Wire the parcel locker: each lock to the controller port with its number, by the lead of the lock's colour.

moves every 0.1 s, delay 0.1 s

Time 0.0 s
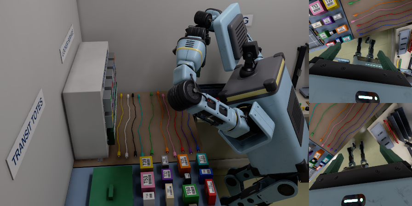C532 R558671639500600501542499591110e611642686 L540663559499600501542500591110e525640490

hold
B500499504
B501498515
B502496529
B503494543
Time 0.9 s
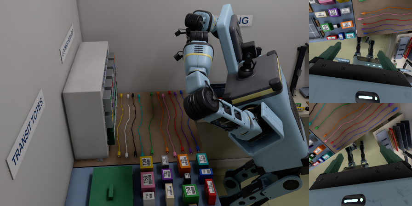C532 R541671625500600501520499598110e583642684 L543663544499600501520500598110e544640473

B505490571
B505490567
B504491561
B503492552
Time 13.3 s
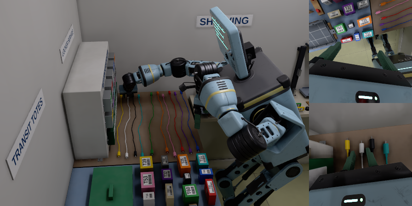C532 R450759685487582556597500523032e532698669 L545680510499600501539500592110e573657445

R500506499
R500503500
R500504503
R501505506
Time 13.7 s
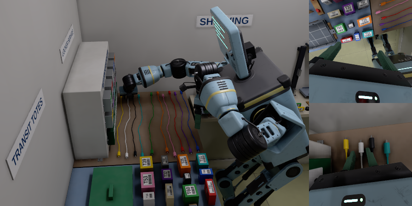C532 R451760685487582556597500523032e532699668 L545680510499600501539500592110e573657445

R501505510
R500506515
R500506517
R500506516
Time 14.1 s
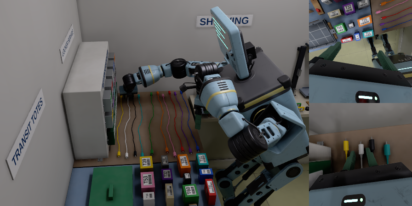C532 R451760687487582555597500523032e532699669 L546680510499600501539500592110e573657444

hold
hold
hold
hold
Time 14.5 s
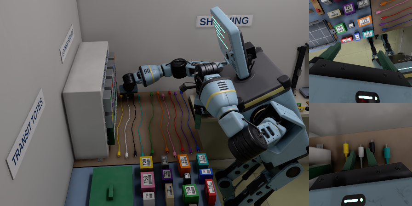C532 R450760689487582555597500523032e532699669 L545680510499600501539500592110e573657445

R501503506
R501501505
R501501504
R501501503500500500468
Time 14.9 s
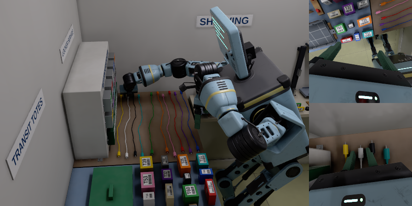C532 R451760690487582556597500523032e533699670 L545680510499600501539500592110e573657445

hold
R500501501
R499501500500499501500
hold
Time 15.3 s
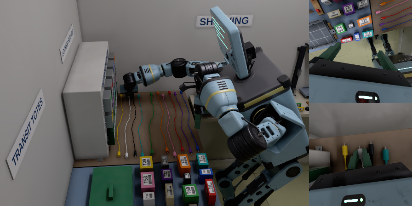C532 R451760690487582556597500523014e533699671 L545680510499600501539500592110e573657445

hold
R502488499500496500500
R506475497500492500500
R510468493500487500500
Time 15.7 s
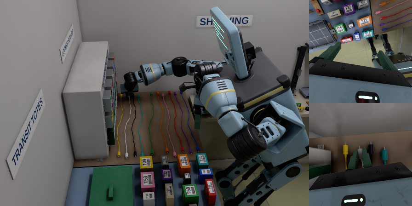C532 R452755689483582555596500529014e536696676 L545680510499600501539500592110e573657445

R512470487500484500500e520481530
R513476480500483500500e518484525
R513482474500482500500e516489520
R513486470500482500500
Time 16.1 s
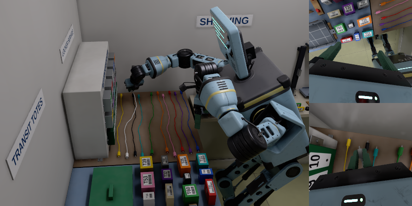C532 R458745681469582549585500553014e544690688 L545680510499600501539500592110e573657445

R512488468500482500500
R512492468500482499500
R511492467500482500500
R510493466500482500500
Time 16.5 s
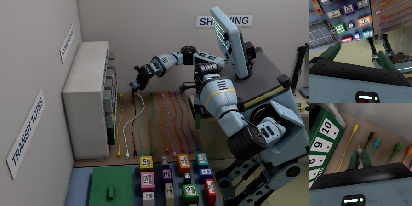C532 R464740667457582539567500574014e548688692 L545680510499600501539500592110e573657445

R509494465500482500500e503496503
R507494464500482500500e500494500
R505495464500482500500e498496498
R503496462499482500500e496498496
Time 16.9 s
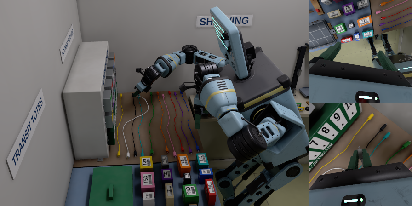C532 R467738651448582526544500590014e548687693 L545680510499600501539500592110e573657445

R501497462499482500500e494499494
R499497462500482500500e493499493
R497498462500482500500e491500491
R492502464500482500500e489500488
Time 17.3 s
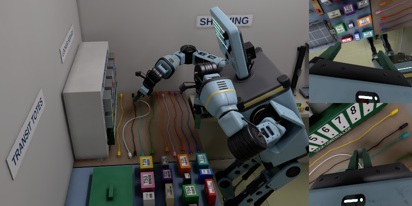C532 R467736634443582510518500598014e545686689 L545680510499600501539500592110e573657445

R487506468500483500500
R479510478500484500500
R472514489500486500500
R472511496499492500500
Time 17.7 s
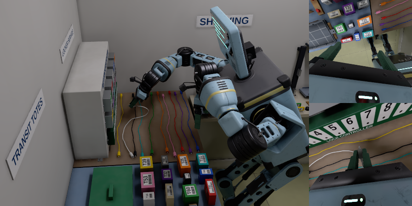C532 R458740624443582497494500600014e540688684 L545680510499600501539500592110e573657445

R476506498
R486502499
hold
hold
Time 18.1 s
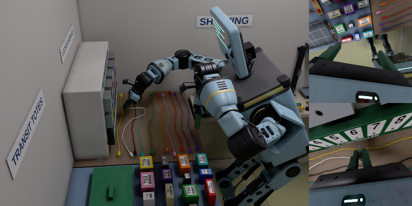C532 R452742623443582495492500600014e538690680 L545680510499600501539500592110e573657445

hold
hold
hold
R493499499
R487498498
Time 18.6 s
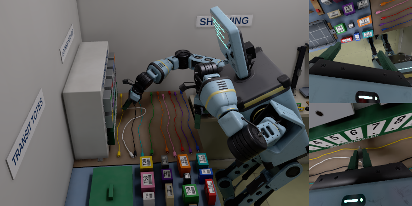C532 R451742624443582495492500600014e537690679 L545680510499600501539500592110e573657445

R488499498
R490500499
R491500500
R491500500e496497494
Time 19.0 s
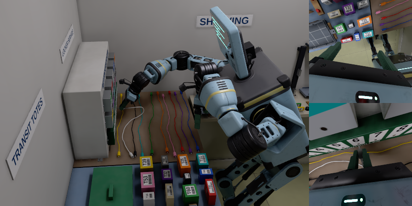C532 R446742623443582495492500600014e535690676 L545680510499600501539500592110e573657445

hold
R497499500
hold
hold
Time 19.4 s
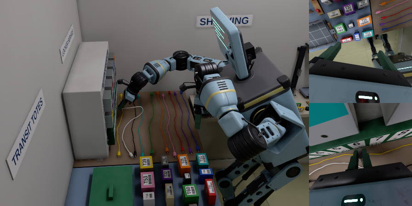C532 R445742623444583495492500600014e534689675 L545680510499600501539500592110e573658445

R495499500500500502500
R493499500500500503500
R492499500
R491499500500500503500
R491499501
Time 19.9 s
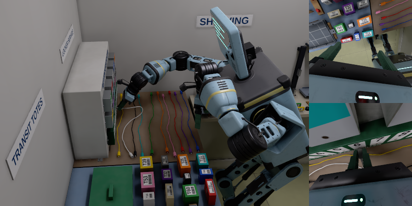C532 R444742622443582495492500600014e534690674 L546680510499600501539500592110e573658445

hold
hold
R490499500500501503500
R490499500500501503500
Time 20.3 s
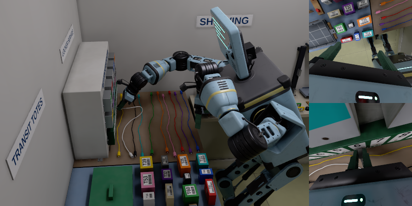C532 R443742622442581495491500600014e534690674 L545680510499600501539500592110e573658445

R491499500
hold
hold
R497499501500500501500
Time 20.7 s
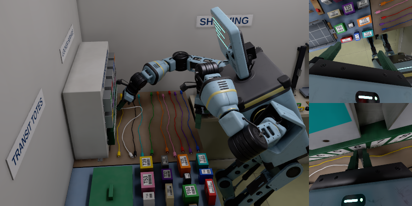C532 R443742622442582496492500600014e534690673 L546680510499600501539500592110e573658445

R501499501500500500500
R502498501
R502499501500500500500
hold
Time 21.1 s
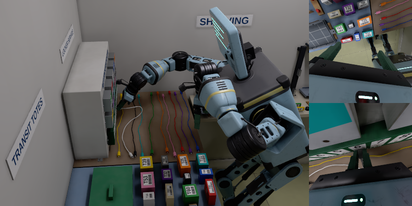C532 R443742622443582495492500600014e534690674 L545680510499600501539500592110e573658445

hold
R501500500
hold
hold
hold
R500500500500500500500
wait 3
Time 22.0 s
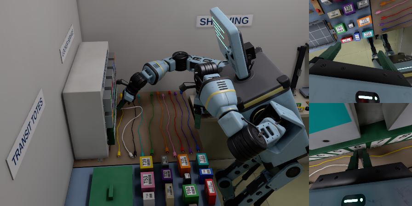C532 R443742622442582495492500600014e534690674 L545680510499600501539500592110e573658445

R500500500500500500518
hold
hold
hold
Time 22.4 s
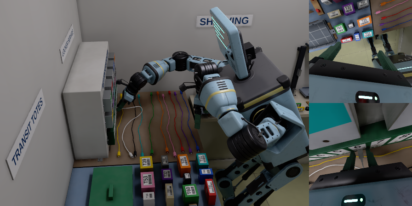C532 R443742622442582495492500600032e534690674 L545680510499600501539500592110e573658445

hold
R505492501500501500500
R512479504500503500500
R519474514500507500500
R524479526501513501500
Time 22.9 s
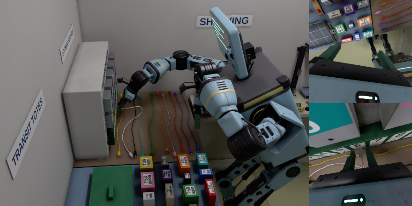C532 R446736624442581497495500600032e536687678 L545680510499600501539500592110e573658445

R525490536501516502500
R524497541501517502500e520496525
R521503544501518501500e519498522
R516505545501518501500e518500519
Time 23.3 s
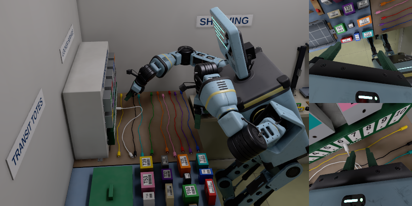C532 R457732640441580513519499598032e545685689 L545680510499600501539500592110e573658445

R510507546501517502500
R503509548501517502500
R496513547501517501500
R489511545501517502500
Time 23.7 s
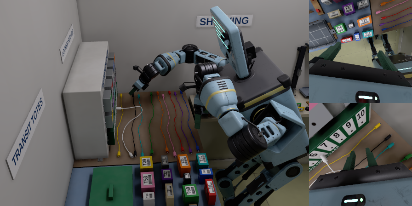C532 R460735661444578529545499589032e550687694 L545680510499600501539500592110e573657445

R486513544501518502500e495504496
R484513543501518502500e492504493
R482513540502517502500e486506487
R479515535502517502500e482507481
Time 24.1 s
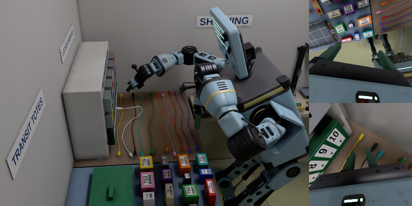C532 R454741680452576544567499574032e547690691 L545680510499600501539500592110e573658445

R481516528501514502500
R486515521500508501500
R492508513500504501500
R497504505
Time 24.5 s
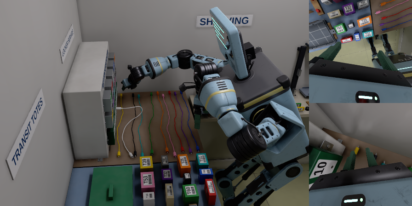C532 R446747692459574553579500561032e541693685 L545680510499600501539500592110e573658445

hold
hold
hold
hold
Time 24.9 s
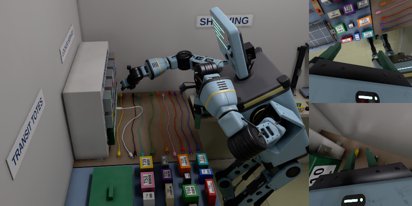C532 R446748692459574553579500561032e541693684 L545680510499600501539500592110e573657445

R499512498500500500540
R498523496500500500540
R496526499500500500540
R493520504500500500526
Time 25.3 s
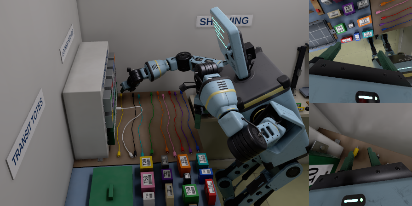C532 R445754691459574553579500561057e540697682 L545680510499600501539500592110e573658445

R495515504
R497511503
hold
hold
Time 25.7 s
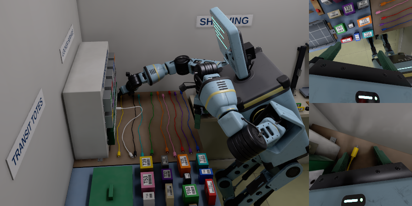C532 R443760693459574553579500561075e538700680 L545680510499600501539500592110e573657445

R500500500500500500460
R500500500500500500460
R500500500500500500460
hold
R500500500500500500460
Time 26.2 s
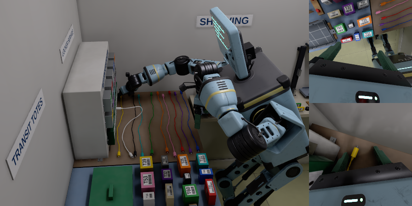C532 R443760693459574553579500561063e538700680 L545680510499600501539500592110e573657445

R500501500500500500460
R500501500500500500460
R500500500500500500472
hold
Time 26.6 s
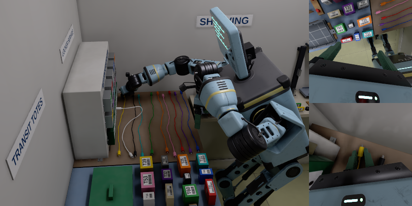C532 R443760693459574553579500561014e538700680 L545680510499600501539500592110e573657445

hold
hold
hold
R505485498500498500500e506489510
R511470493500495500500e512481520
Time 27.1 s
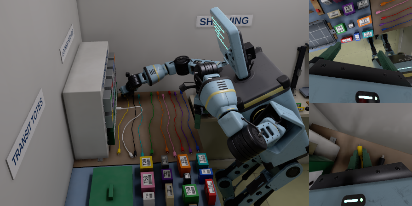C532 R444758692459574553578500562013e539698681 L545680510499600501539500592110e573658445

R517465481499492500500e517481524
R521470468500490500500e517485521
R521475459500488500500e513488515
R519481454500488499500e509491509
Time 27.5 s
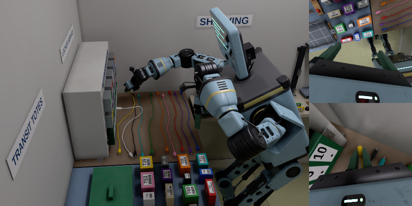C532 R453745680451574546568500573013e546691691 L545680510499600501539500592110e573658445

R517485450500488500500e503493503
R516488449500489500500e499495499
R516489448500489500500e495495495
R515490448500488499500e493496493
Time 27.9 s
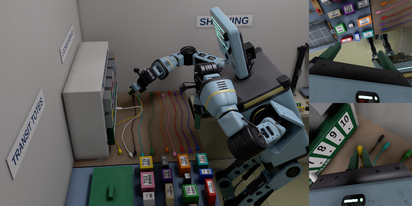C532 R460739658444574537555500584013e546688691 L545680510499600501539500592110e573658445

R514491448500488500500e490496489
R513493447500489500500e489497488
R511494447500489500500e486497484
R510496447500488499500e484498480
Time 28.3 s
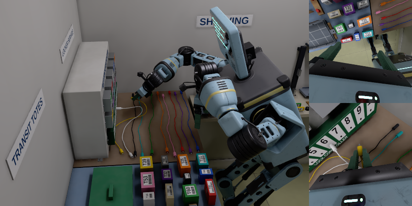C532 R466735635438574526539500592014e541687685 L545680510499600501539500592110e573658445

R509496446500488500500e484497478
R507497445500489500500e483499476
R505499444499489500500e482500472
R504500445499488500500e483500470
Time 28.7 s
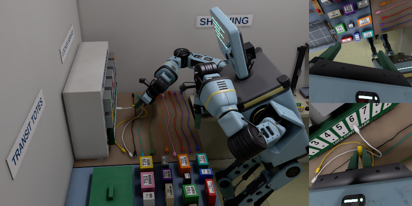C532 R470734611435574515522500597014e534686674 L545680510499600501539500592110e573658445

R502500445500488500500e484499468
R501502445500488500500e485501466
R498504445500488500500e486502464
R493507448500489500500e488504464
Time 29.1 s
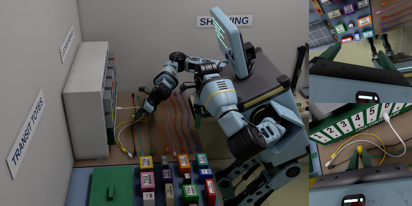C532 R470735586433574503504500600014e527686659 L545680510499600501539500592110e573657445

R482512460500490500500e492508472
R471515475499491500500e495510479
R469514489499494500500e497509486
R474507497
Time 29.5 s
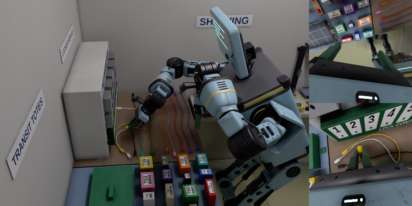C532 R460741574434575495492500600014e524690648 L545680510499600501539500592110e573657445

R485503500
R495500501
hold
hold
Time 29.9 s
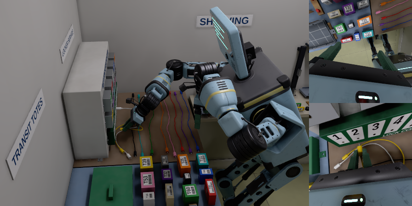C532 R456741573433574494491500600014e524691646 L545680510499600501539500592110e573657445

hold
hold
hold
R495500500
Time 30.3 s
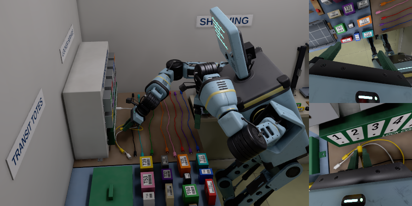C532 R456741574433574494491500600014e524691646 L545680510499600501539500592110e573657445

R490499499
R490500498
R491500499
R491500500
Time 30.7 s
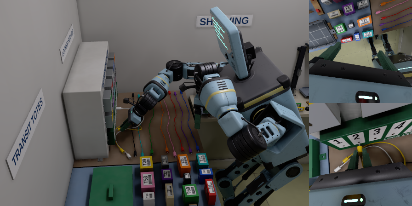C532 R452741573433574494492500600014e524691644 L545680510499600501539500592110e573657445

R491500500
R494500500
hold
hold
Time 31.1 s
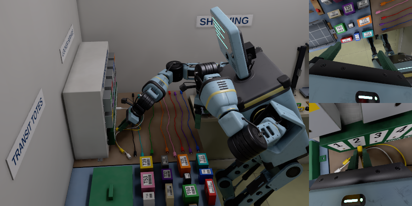C532 R451741573434575494491500600014e524691643 L545680510499600501539500592110e573657445

R493500500500500502500
R490500500500500503500
R488500500500500504500
R489500500
R489500500
